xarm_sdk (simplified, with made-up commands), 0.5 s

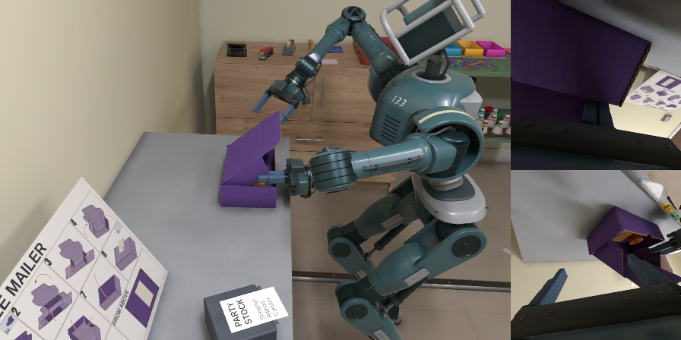R 463 -160 146, 59 52 -61, -65 76 1, 110. L 479 133 93, 100 9 -1, -9 99 -9, 2. Base. Camera 482 1110 739, 1 -84 -54, -100 -2 1
right.set_servo_cartesian([462.9, -159.7, 146.5, 179.3, 52.1, -139.9])
right.set_gripper_position(847)
left.set_servo_cartesian([479.1, 132.9, 93.0, -96.4, 84.7, -91.3])
left.set_gripper_position(16)
base.move(0.0, 0.0, 0.0)

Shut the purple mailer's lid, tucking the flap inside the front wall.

right.set_servo_cartesian([470.9, -167.9, 166.2, 180.4, 46.8, -124.3])
left.set_servo_cartesian([478.8, 132.7, 93.4, -93.6, 84.5, -88.6])
left.set_gripper_position(0)
base.move(0.1, 0.0, 0.0)
